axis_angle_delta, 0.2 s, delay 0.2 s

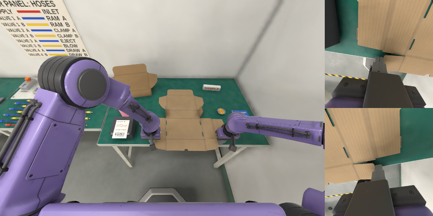R 409 -324 29, 0 0 -100, -2 -100 0, 0. L 413 57 29, 0 0 -100, -1 -100 0, 0. Base. Head 0 52. Camera 125 0 699, 62 0 -79, 0 -100 0

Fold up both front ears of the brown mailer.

right position: -0.1 -0.6 -2.0; rotation: 0.71 -0.58 0.40 0.2
left position: 0.0 0.6 -2.0; rotation: -0.96 -0.17 -0.22 0.2; gripper: 0.5
base: 0.0 0.0 0.0
head: -0.1 -0.1
